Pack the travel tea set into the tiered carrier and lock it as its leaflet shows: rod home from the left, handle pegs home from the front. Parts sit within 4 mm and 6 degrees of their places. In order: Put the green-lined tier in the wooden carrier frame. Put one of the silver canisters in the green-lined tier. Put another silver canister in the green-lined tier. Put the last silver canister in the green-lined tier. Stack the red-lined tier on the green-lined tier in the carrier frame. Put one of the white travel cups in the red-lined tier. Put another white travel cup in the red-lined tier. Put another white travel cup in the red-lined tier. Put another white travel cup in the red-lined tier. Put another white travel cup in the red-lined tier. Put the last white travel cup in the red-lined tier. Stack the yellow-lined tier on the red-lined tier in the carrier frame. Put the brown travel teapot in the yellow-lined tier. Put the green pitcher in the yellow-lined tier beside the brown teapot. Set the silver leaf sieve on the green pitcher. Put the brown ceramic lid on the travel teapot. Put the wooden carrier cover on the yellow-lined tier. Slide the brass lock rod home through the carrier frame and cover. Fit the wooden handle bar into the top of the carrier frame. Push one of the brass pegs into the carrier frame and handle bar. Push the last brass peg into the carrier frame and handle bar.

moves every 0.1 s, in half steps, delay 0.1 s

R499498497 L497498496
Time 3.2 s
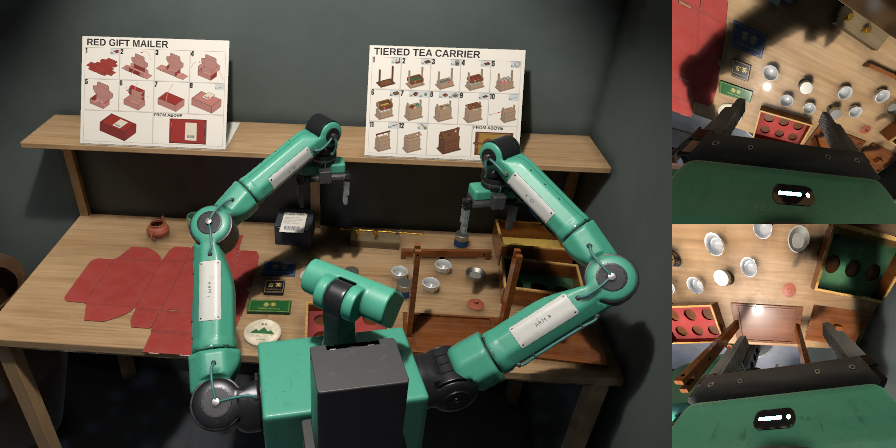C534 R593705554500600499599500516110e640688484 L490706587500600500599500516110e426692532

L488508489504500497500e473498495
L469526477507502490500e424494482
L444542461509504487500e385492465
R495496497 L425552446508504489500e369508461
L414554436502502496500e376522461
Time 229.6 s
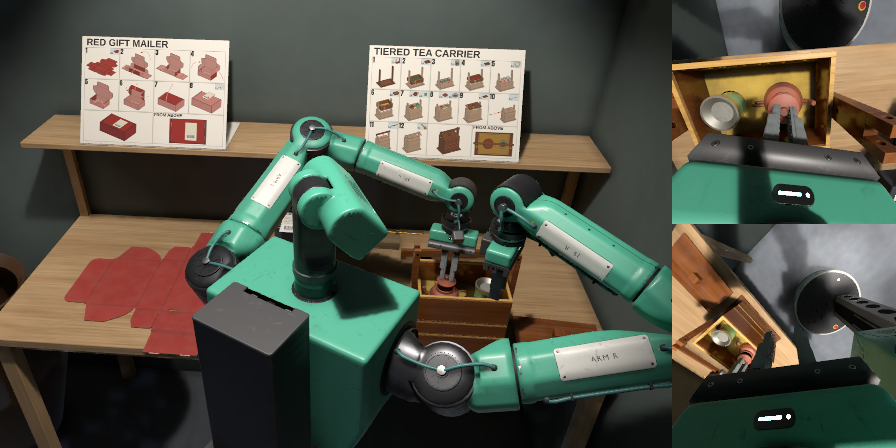C534 R578687472500600499448499415030e639657407 L567725528495599484406501533011e482649562

L498516499
L498514499
hold
hold
hold
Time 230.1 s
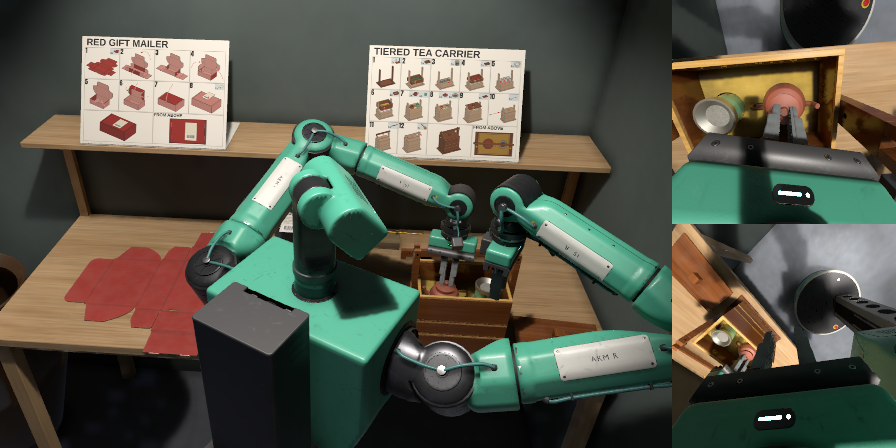C534 R578687472500600499448499415030e639657407 L567728528495599484406501533011e483650562

hold
L496500500500500500518
hold
hold
L498498499
L498482499
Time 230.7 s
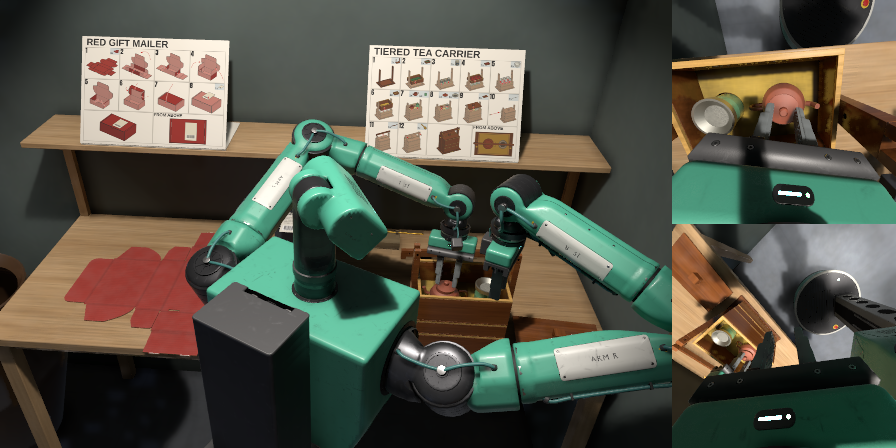C534 R578687472500600499448499415030e639657407 L567728528495599484406501533029e483650562

L498454499
L492430507501500498500
L481418522
R504498514500500500530 L460422544504496497500
R522496539 L437436571508492498500
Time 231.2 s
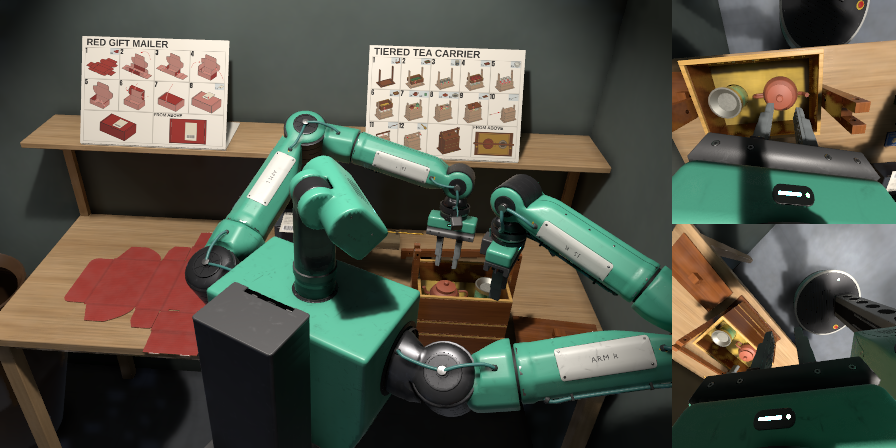C534 R579687473500600500448499415030e639657408 L563711533497599486405501532029e475643563

R542496566501502498500 L417448578510488498500
R558500586503504499500e503506536 L402450572510482498500e395466514
R568508593503504499500e503506540 L394450559507480499500e389466508
R572516593e502508547 L391448551507480499500
R575530588499500497500 L391450551509480500500
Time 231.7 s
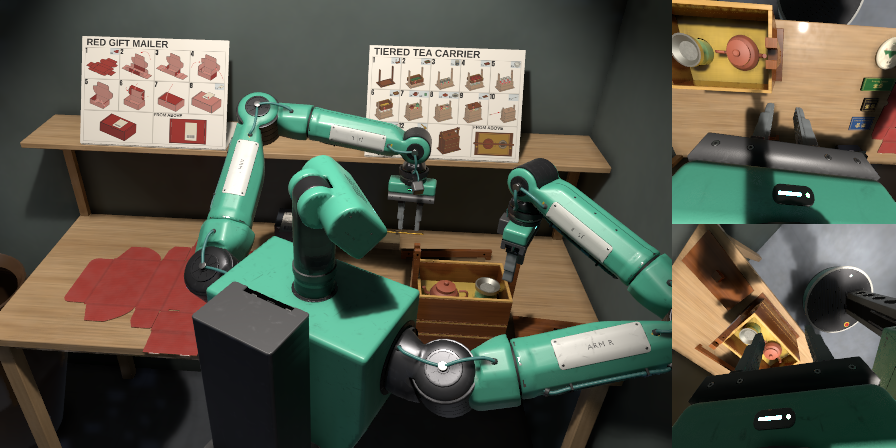C534 R595689495499600500446500416060e639659418 L538697552500600494401501517029e445634566

R575544584497498496500 L393450552508480502500
R573560575495494497500 L409456547506484501500
R573572567495492497500 L431468536506488501500
R571582558494490499500e502528539 L457480520504492502500
R570590551494488499500 L480490507
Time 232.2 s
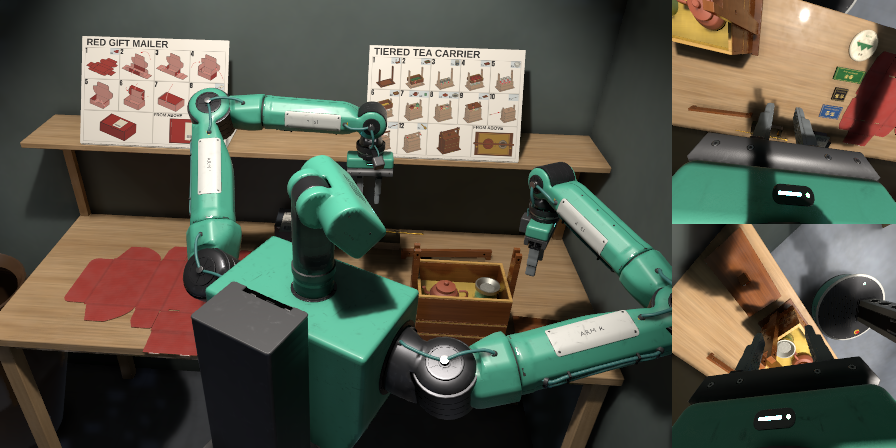C534 R617709516500600494452495413060e640666430 L517688563501600500400501503029e423632564

R566594542496486500500
R564598537497484501500
R563600531501482503500 L499498497
R562602524504480502500
R561604513506476501500e504540502
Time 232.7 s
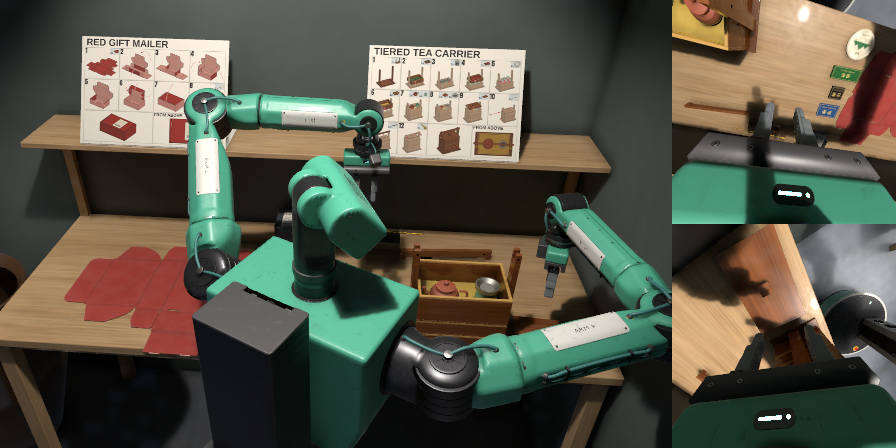C534 R634736525499600493467493406060e641677436 L516688563500600500400500503029e423632564

R562604504509472500500
R552588496510474498500
R537566495510480498500
R522540496507488499500
R510514498
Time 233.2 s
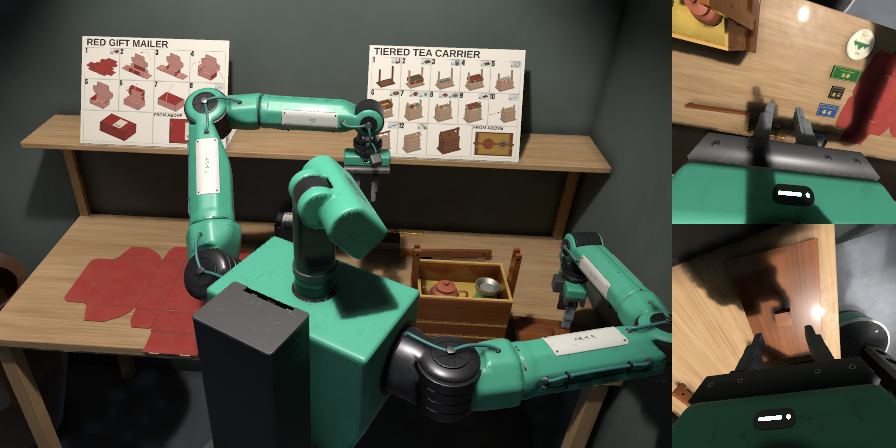C534 R645755525500600500484499401060e642686433 L517688563500600500400500503029e423632564

R501500498501498498500
hold
hold
hold
hold
R498498499
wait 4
R496498500
R495496502
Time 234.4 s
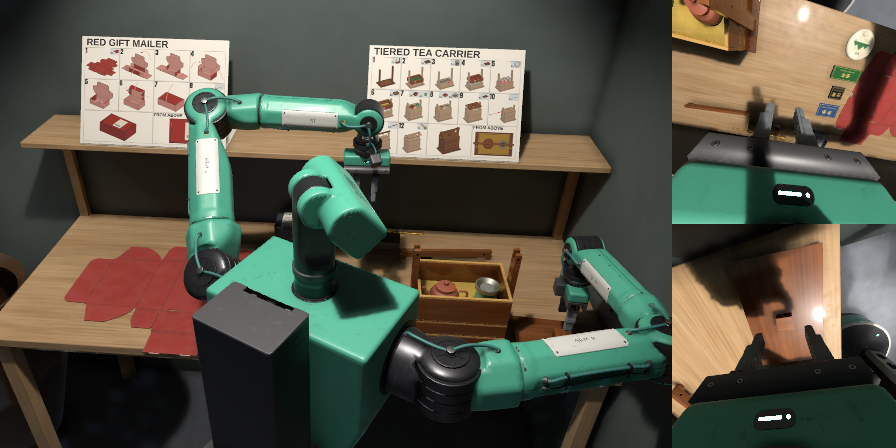C534 R645755525500600500484500401060e642686433 L516688563500600500400500503029e423632564

hold
hold
hold
R497522496501502503500
R496544495502502505500
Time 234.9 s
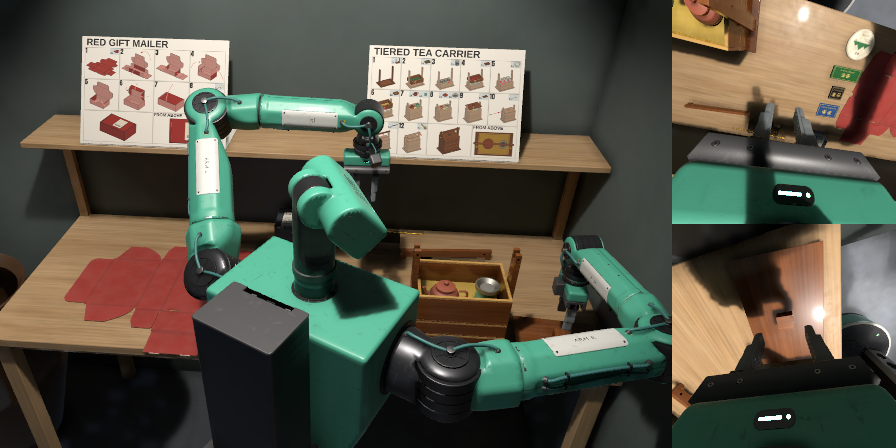C534 R644758525499600500483500401060e642687433 L516688563500600500400500503029e423632564

R496552495
R496546498499500502500
R498542499
R498536499
R496520500
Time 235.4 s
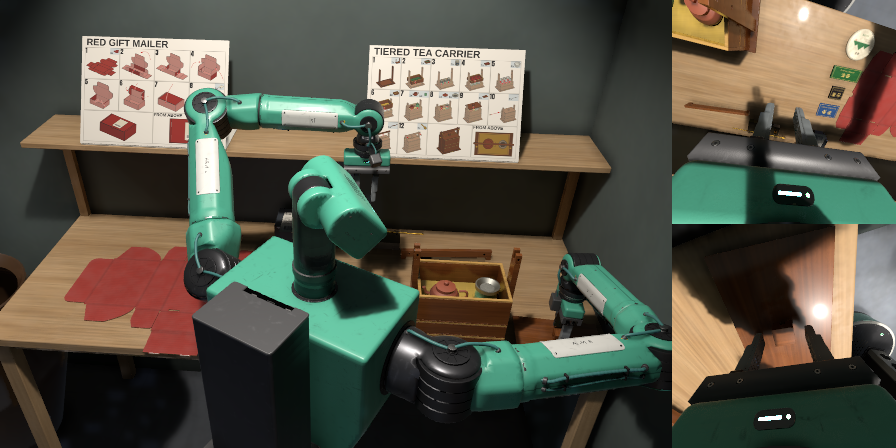C534 R644769525497600500483499401060e642692435 L516688563500600500400500503029e423632564

R496506498
R498498499
R498496499502500501462
hold
R498498499
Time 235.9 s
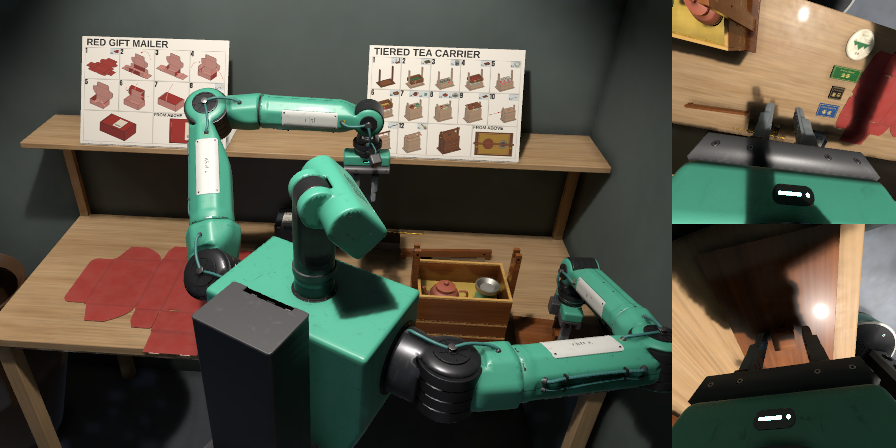C534 R644770524497600500483500401030e642693434 L516688563500600500400500503029e423632564

hold
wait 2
R498468508500500500490
R498440521
R498428558501498498500
R497434594501496498500e477474594
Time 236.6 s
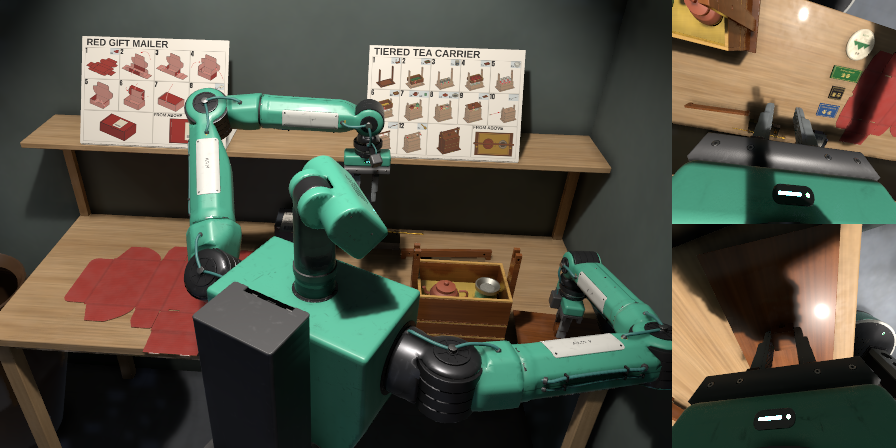C534 R644763528497600500483500401029e641690439 L517688563500600500400500503029e423632564

R491438613499496497500
R487438613500498496500
R475432607503500495500
R462424596503502495500
R443418576
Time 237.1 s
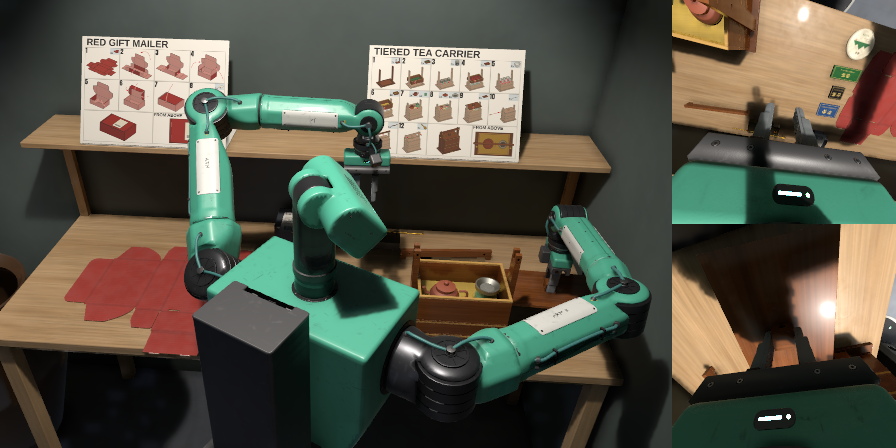C534 R640744560499600501485500401029e629683467 L517688563500600500400500503029e423632564

R424418557499502497500
R407418538499500497500
R396422521498496499500
R391428505498494499500
R389436495498494499500
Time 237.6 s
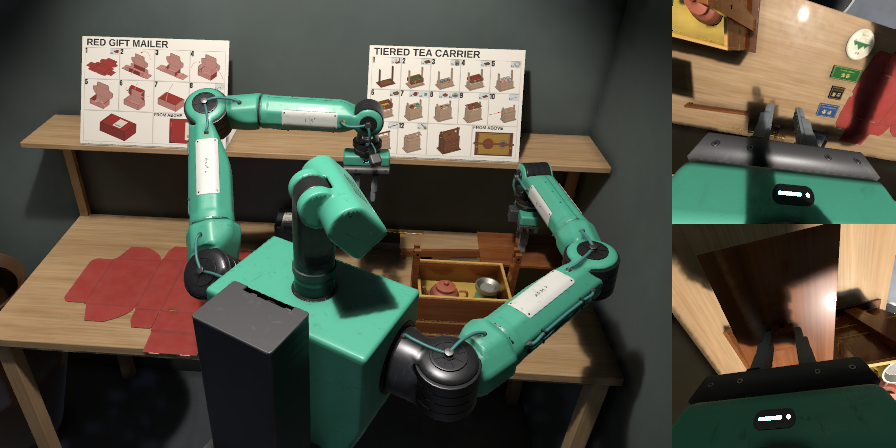C534 R618725569501600499486499401029e621672477 L516688563500600500400500503029e423632564

R383444485500494500500
R384456472e490472506
R386474455502496501500e500480496
R394486443502496501500e506488489
R417496447e505494491
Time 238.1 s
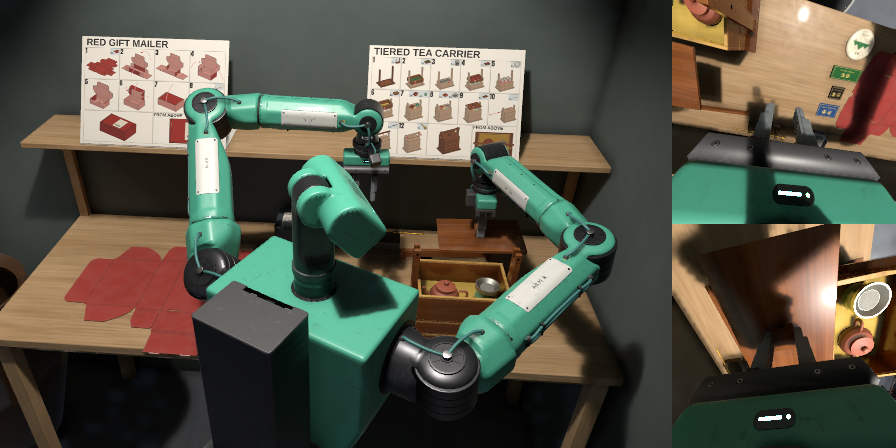C534 R587714562502600500491500400029e620665476 L516688563500600500400500503029e423632564

R446500462499498502500e503496495
R473500479
hold
R499498497
hold
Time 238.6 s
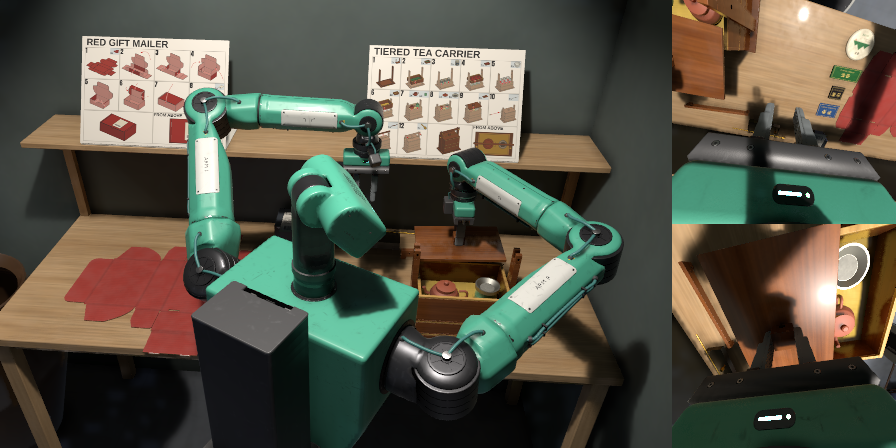C534 R578715556502600499492499400029e621665475 L516688563500600500400500503029e423632564

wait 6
R500496496
hold
hold
hold
R502498492502502501500
R503498486503506504500
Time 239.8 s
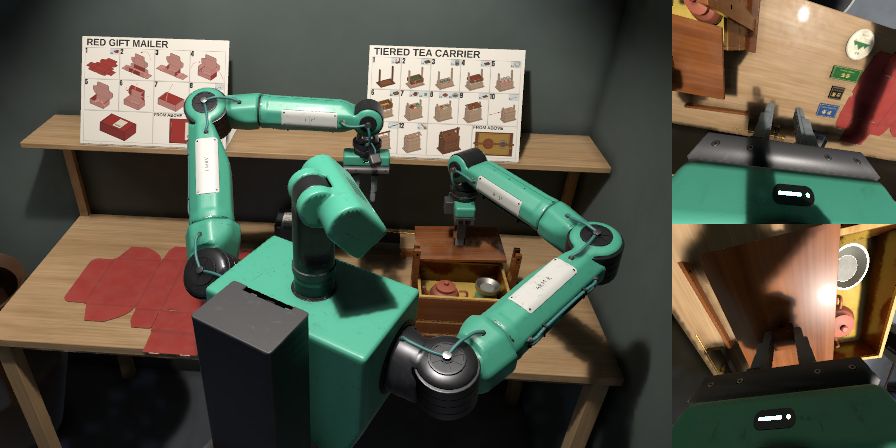C534 R578715555501600500491500400029e622665474 L516688563500600500400500503029e423632564

R503496481500506504500
R504496480500504504500
R502498483
R501498485
R500496487500498500500
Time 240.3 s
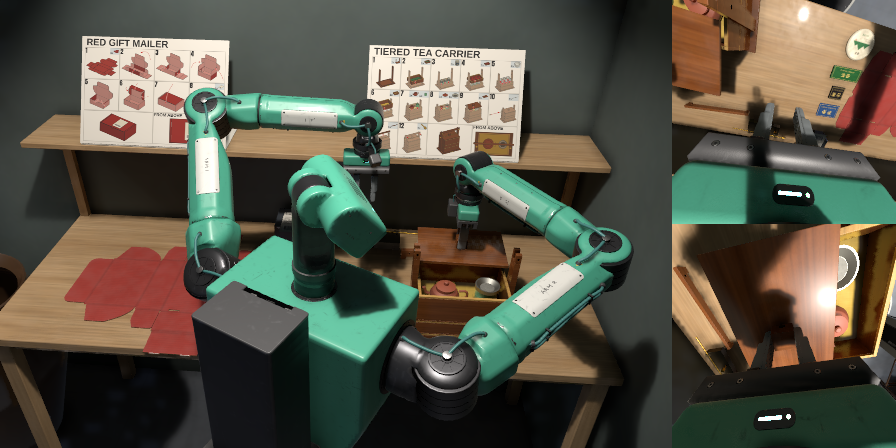C534 R579715551498600500488500401029e625665470 L516688563500600500400500503029e423632564

R498496487500496500500
R495496484500494500500
R493496483
R496496486500498500500
hold
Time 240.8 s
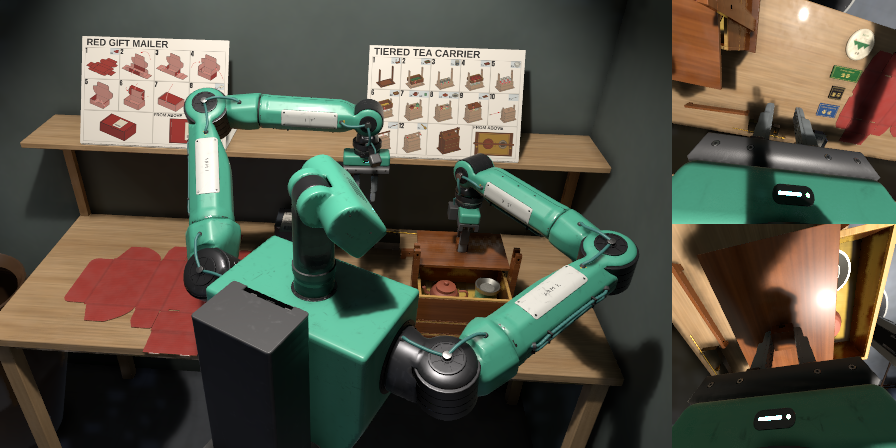C534 R578714548498600500491500400029e626665468 L516688563500600500400500503029e423632564

hold
hold
R496498478
R495496454
R495496441500498500500
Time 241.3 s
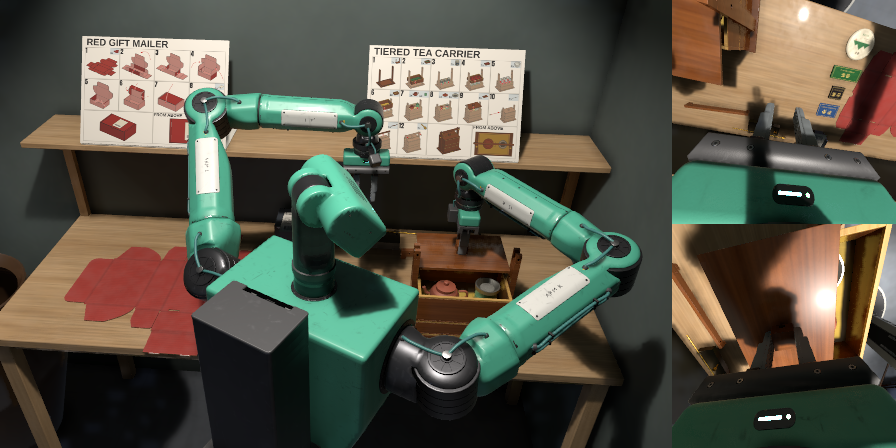C534 R577715544498600500491500400029e628666465 L516688563500600499400500503029e423632564

R495496438
R493498437
R493500442
R495512459
R496524478
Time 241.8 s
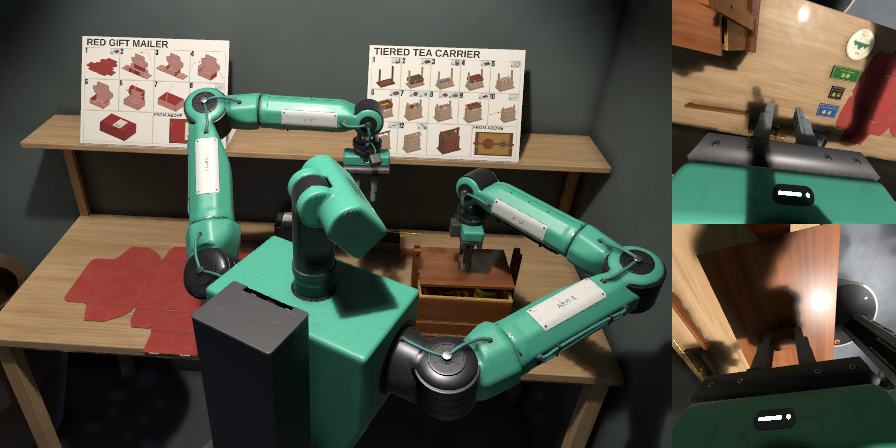C534 R576716529498600500492500400029e633667456 L516688563500600500400500503029e423632564

R496518491
hold
hold
hold
hold
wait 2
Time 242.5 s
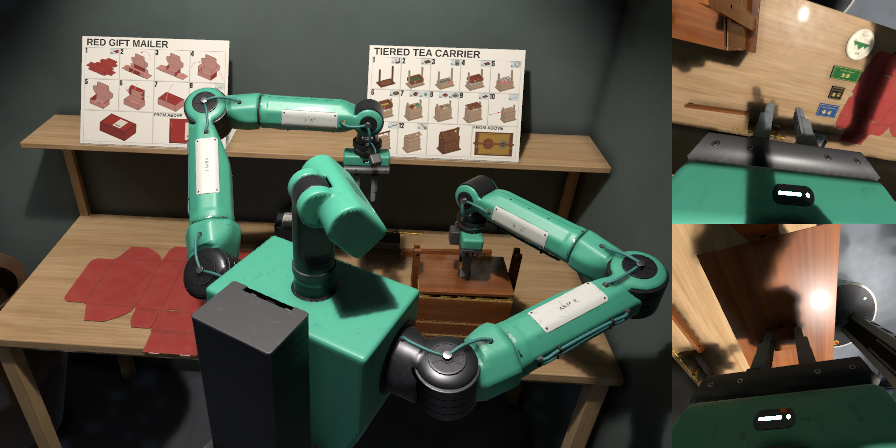C534 R576718528498600500492499400029e633668455 L516688563500600500400500503029e423632564

R499498497497500501500
R500498496494502499500e497496505
R500502496494502499500e496496507
R499504497e496500507
R499504502498500499500e495500509
R495502504
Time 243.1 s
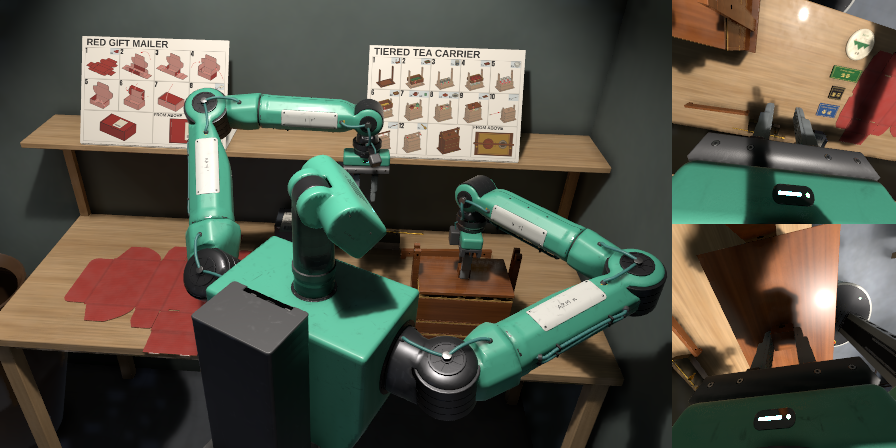C534 R576719528498600496491496400029e633667457 L516688563500600500400500503029e423632564

R495500504502500501500
R496502500504500500500
R497504496504500500500
R498506495504500500500
hold
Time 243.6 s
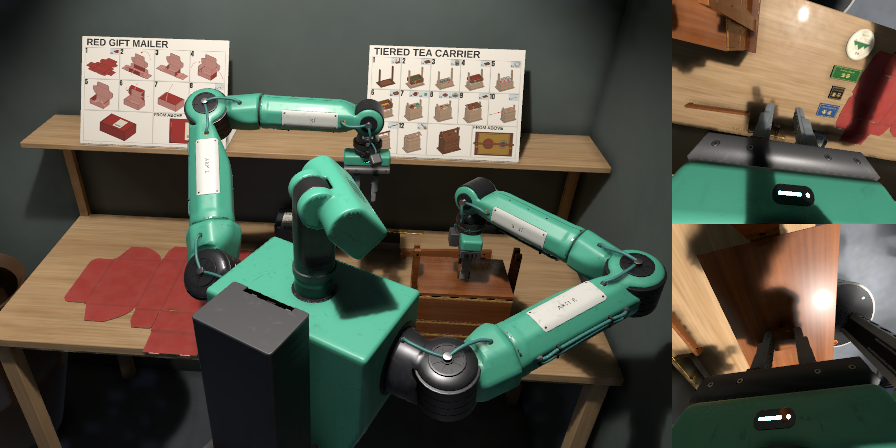C534 R576721528497600499491499400029e633668455 L516688563500600500400500503029e423633564

hold
R499500497
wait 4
R501498498
R501496498499498497500
hold
R501500498 L499498497
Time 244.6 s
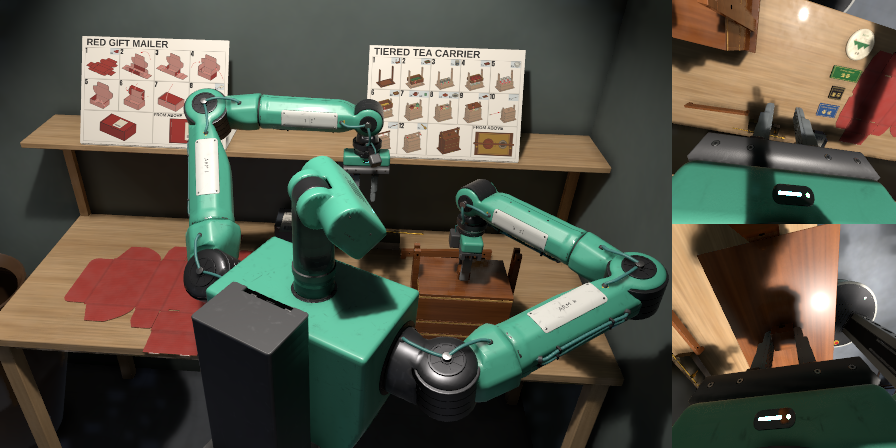C534 R576721528498600499492499400029e633668455 L516688563500600500400500503029e423633564

R501500498501500498500
hold
hold
R501502498499500497525
hold
hold
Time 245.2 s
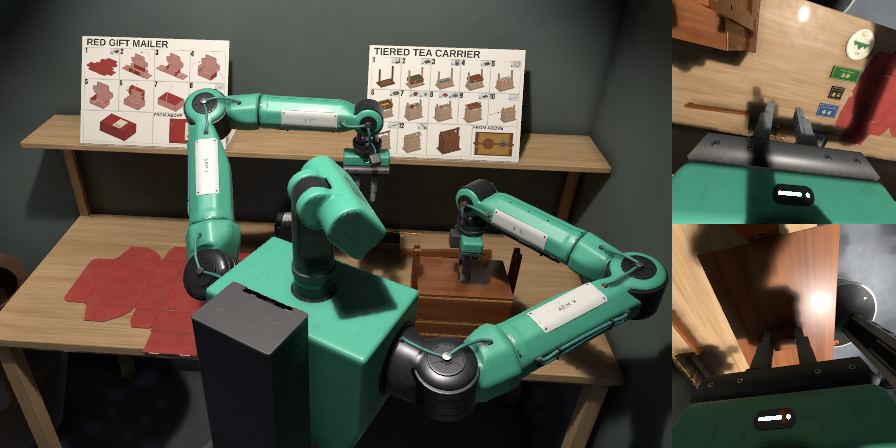C534 R576721528498600499492499400053e633668455 L516688563500600500400500503029e423633564

R498498499501500498500
R497480496
R498452495
R503426481504506505500
R508414459509514514500
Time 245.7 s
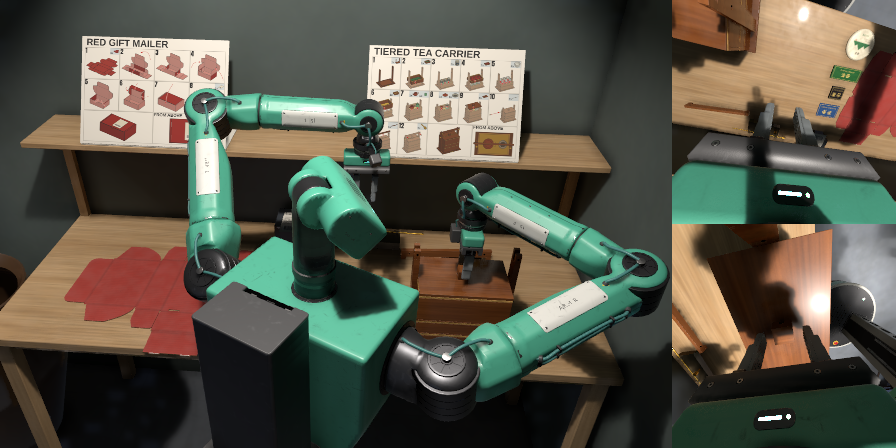C534 R577713527498600500490500400054e634665453 L516688563500600500400500503029e423632564

R514412432513524523500
R520420413516530529500e534500373
R523430401521534534500e533518345
R524436395525536538500e524538324
R521460402530532546500e508560311
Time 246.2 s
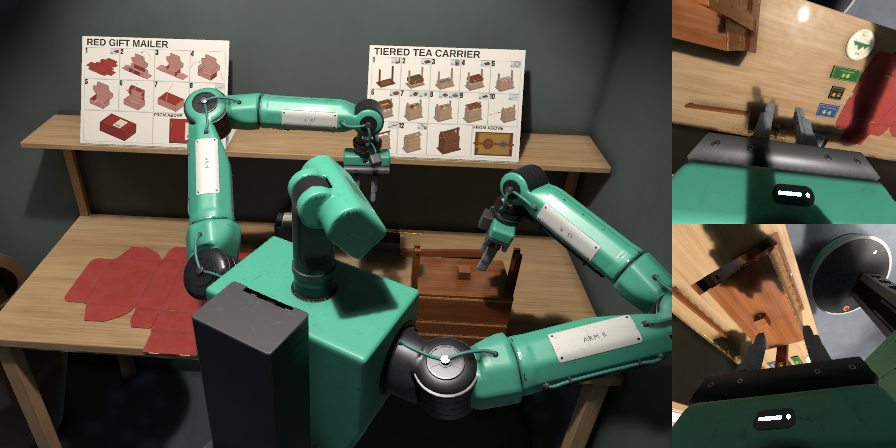C534 R582692504474594522462510408054e642667417 L516688563500600500400500503029e423632564

R519496415534526555500e487580300
R513536437533516561500e467584312
R503576470529504563500
R494606499527496564500
R491614516522492560500
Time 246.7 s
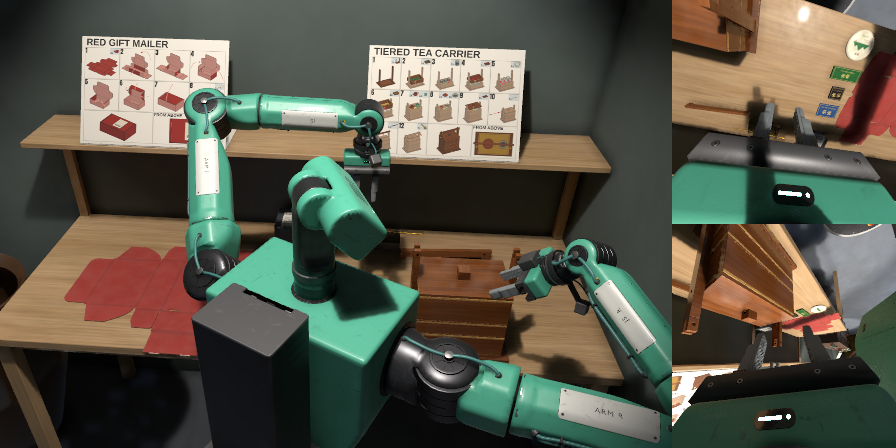C534 R584708492431552549445507416054e635686375 L517688562500600500400500503029e423632564

R492602519520492552500
R493578512515494540500
R494550506508496527500
R497522501505498512500
R497504501
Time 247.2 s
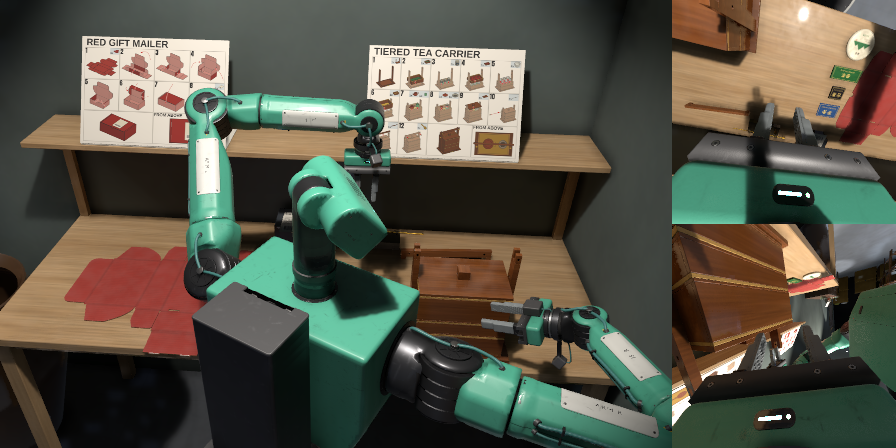C534 R584723495418527551447501415054e635690376 L517688563500600500400500503029e423632564

hold
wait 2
R496498498
R496498500
R496498500
hold
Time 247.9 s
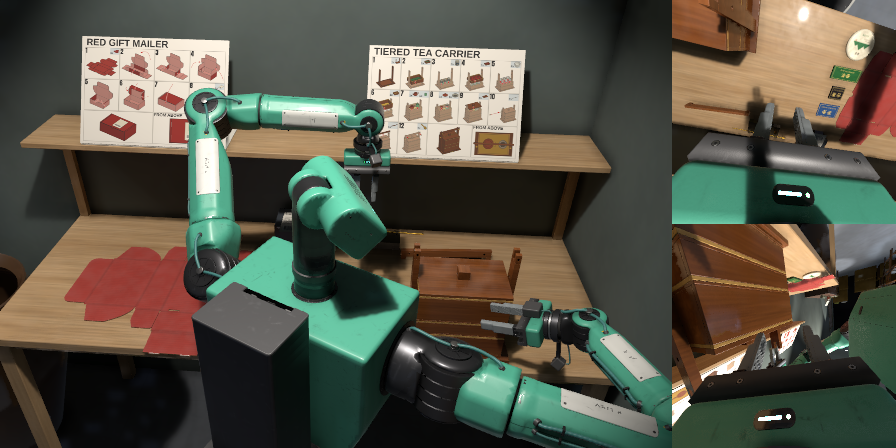C534 R584723495418527551447501415054e635690376 L517688563500600500400500503029e423632564

hold
hold
B499496493
B498489478
B495481461
B493473447
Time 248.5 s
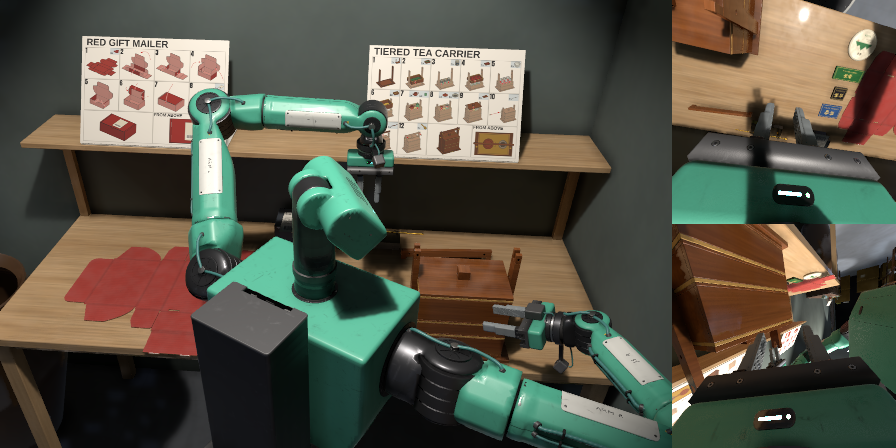C534 R587723489421528554444501417054e635690364 L523688560501600499400501507029e434632564

R504498493 B492468438
B492467434
B492469437
B493473445
B495480459
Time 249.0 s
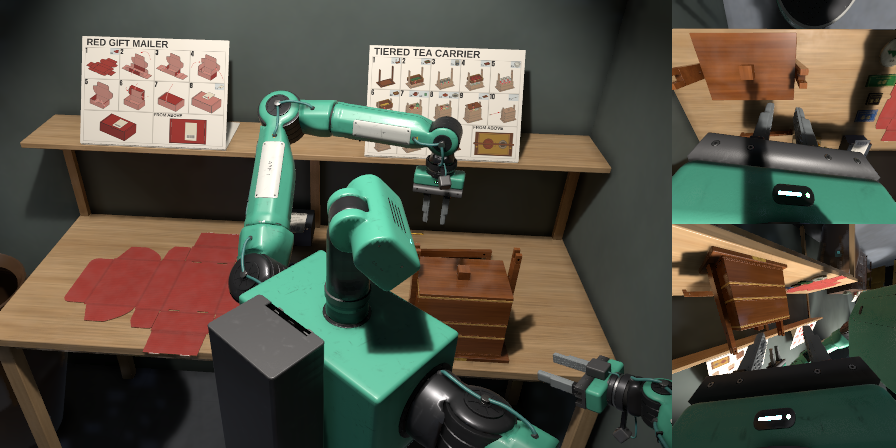C534 R609723449435527571427501432054e626690318 L563688532500600500404500530029e476632559

B497488475
hold
hold
hold
hold
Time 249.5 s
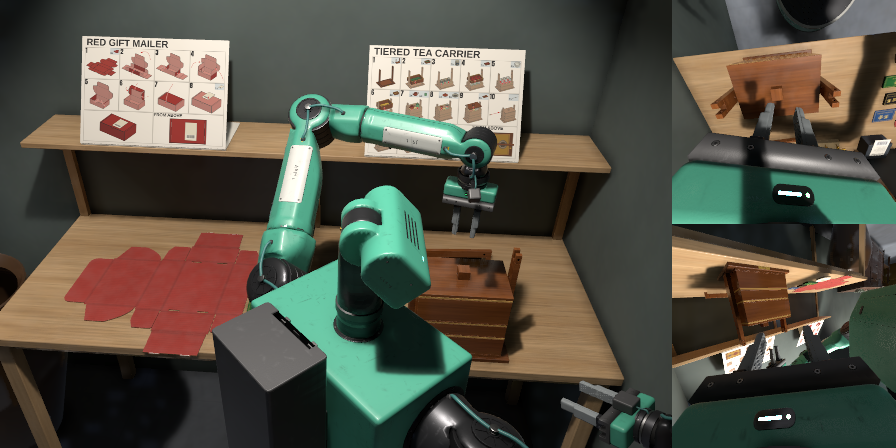C534 R612722440439527575423501437054e623690310 L571688525500600499406500535029e483633557

hold
R498498499 L482514525504508502500
L464532555508516502500
L446548580512522504500
L438556594516526504500
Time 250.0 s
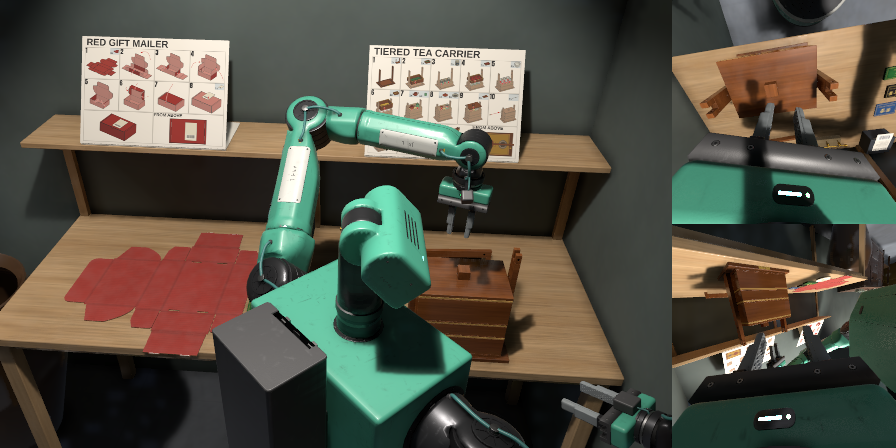C534 R613722439439527575423501437054e624690310 L565694535498600505411496545029e477637560

L435562599518530505500e437542525
L435562599518532505500e434542521
L435558599520532506500e436546518
L436560602520532506500e435550515
L436562602520534506500e433550511
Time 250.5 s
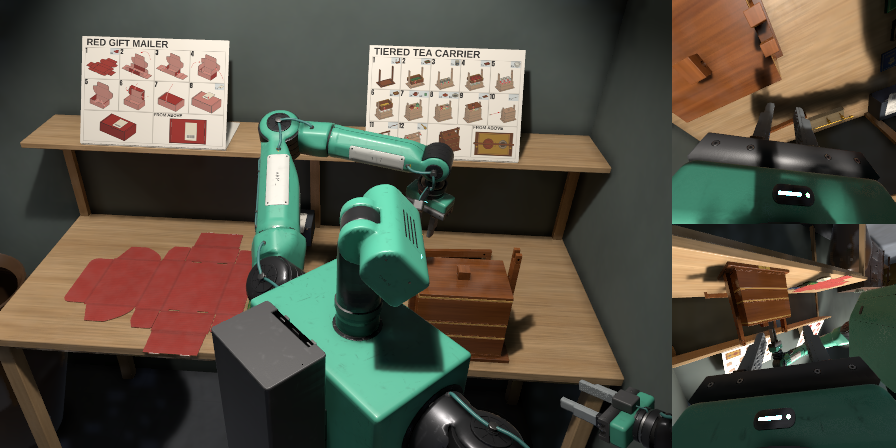C534 R613723439439527575423501437054e623690310 L549711562497597522427483567029e458650566

L436560602520534506500e430552508
L436560602520534506500e431562506
L437560600520532506500e430574503
L439560601520532506500
L439562601520534506500e430572492
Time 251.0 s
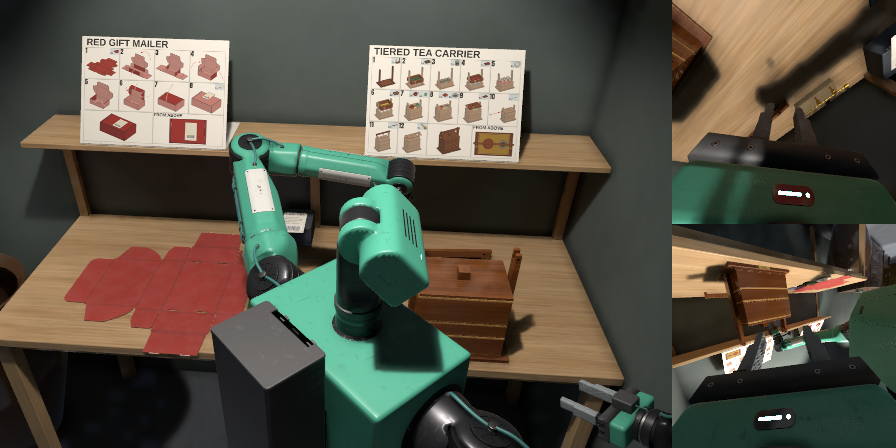C534 R613723439439527575423501437054e623690310 L532727589501592539452467581029e439667567

L440560599520534506500
L437560600520534506500
L440558599520534504500
L440558599520534504500
L440558599520532504500
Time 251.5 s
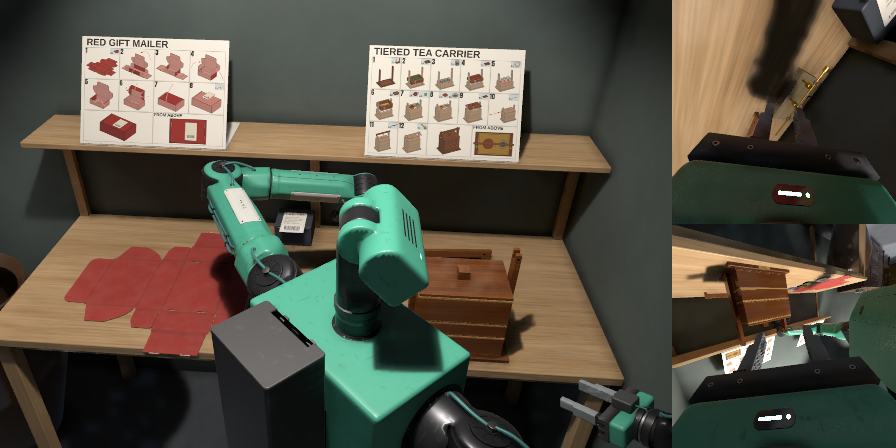C534 R613722439439527575423501437054e623690310 L516744616511584553481450584029e422681562

L442558600518530505500
L444558597518530505500
L447552590517528502500
L455542571512522502500
L468526551511516501500
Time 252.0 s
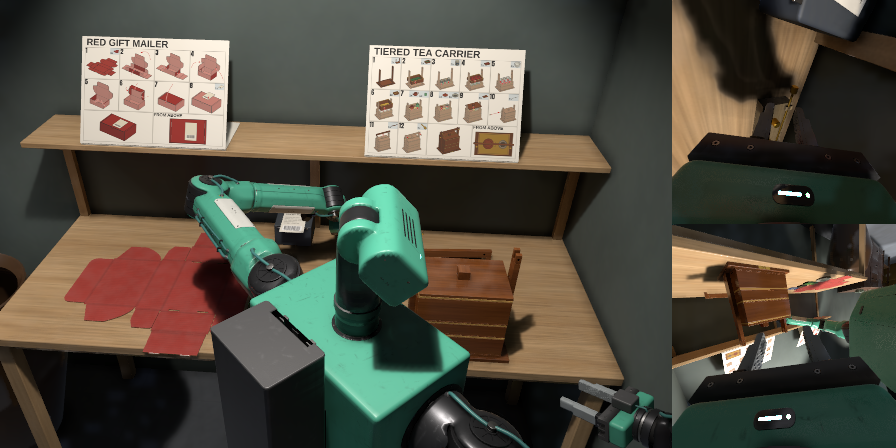C534 R613722440439527575423501437054e624690310 L503758639521577560504438579029e416686559

L486512526
L495502509503502499500
hold
hold
hold
hold
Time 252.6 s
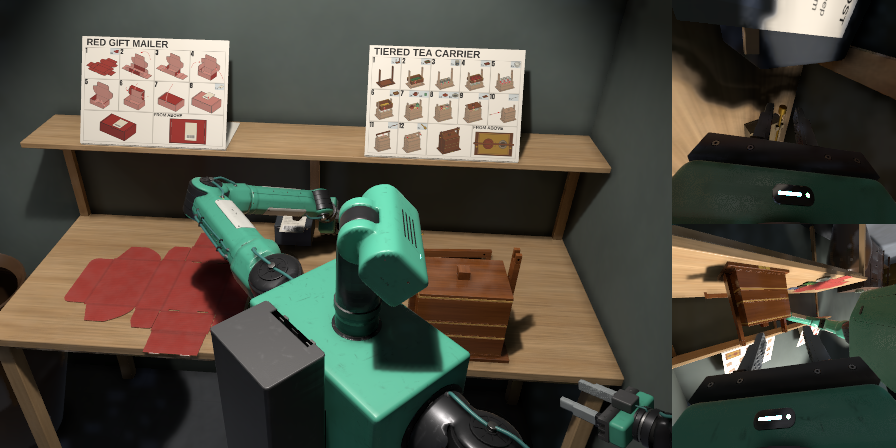C534 R613722440439527575423501437054e624690310 L500761644524575561508436576029e416686559

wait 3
L502496496
hold
hold
L501498498
hold
L500500500
L508510506499502497500
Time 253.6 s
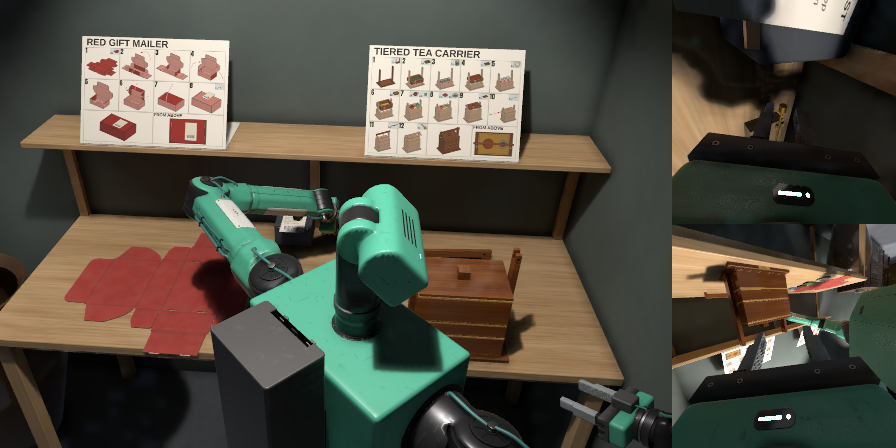C534 R613722440439527575423501437054e624690310 L501761644524575561508436576029e417686559

L517520516499504497500
L516526520499504497500
L512524520e529506518
L504514514e517506511
R497498496 Le506504506
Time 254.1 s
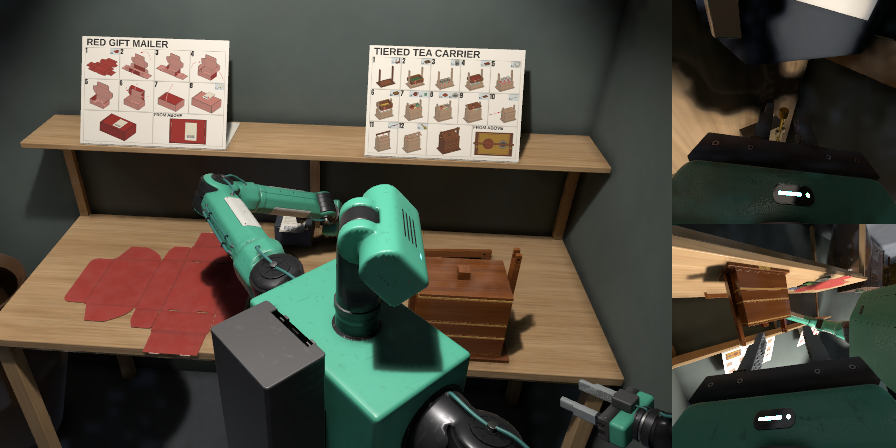C534 R613723440439527575423501437054e623691310 L504767649527575560508436576029e423687562

hold
L497498496500500500478
hold
hold
hold
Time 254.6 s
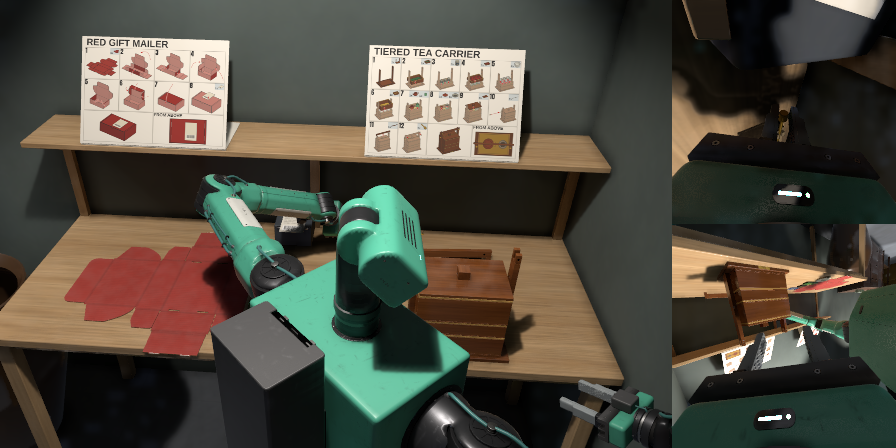C534 R612722439439527575423501437054e623691310 L504767649527575560508436576012e423687562

hold
hold
L498468492
L495440479497500501500
L485434444486498501500
L473444406476498503500
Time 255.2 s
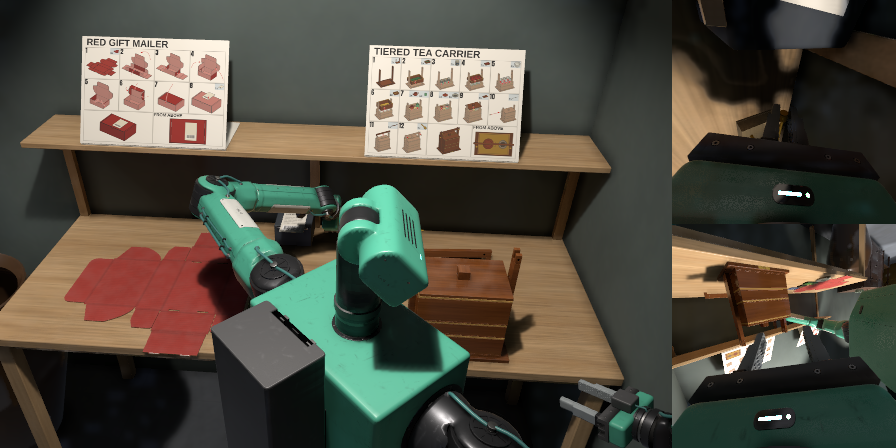C534 R612722440439527575423501437054e623691310 L503758643526578557508440579012e417687559

L469452384473500504500
L466458377471500503500
L466460373467498503500
L467460376466498504500
L466460373468498505500
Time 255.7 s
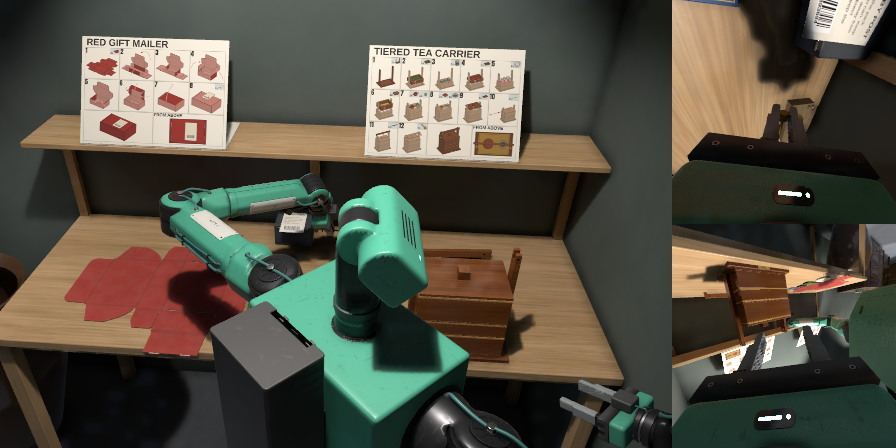C534 R612722439439527575423501437054e623691310 L493745608522592532510465593012e401691546

L464458372468498505500
L466458373467498503500e468522462
L466458373467498503500e471528462
L465458375466500504500
L464456372466500504500
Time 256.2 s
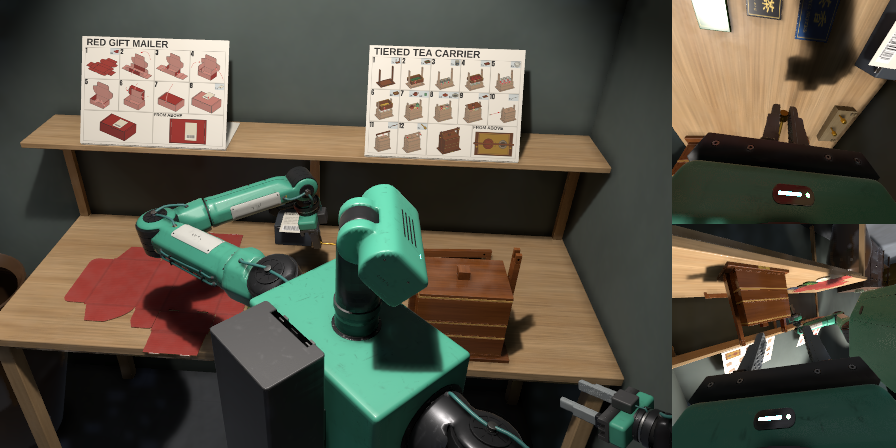C534 R612722439439527575423501437054e624690310 L484734574518598504510494599012e391697535

L466458373468498505500
L466456373468498505500e479522468
L465456375468498505500e479516468
L467456385469498504500e472486463
L473464406476498503500e475472466
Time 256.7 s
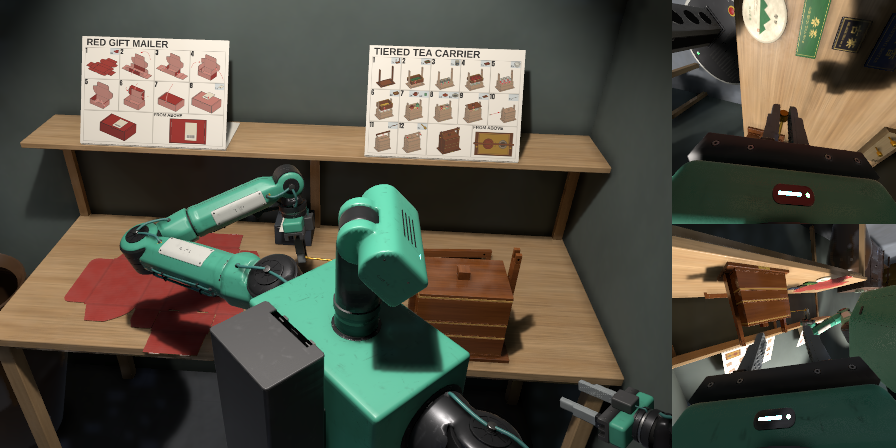C534 R612722439439527575423501437054e624690310 L476724545515597481508518598012e384700525

L481474431483500502500e482474474
L490488463490500502500e492488489
Le497490496
hold
L498498499498500499500
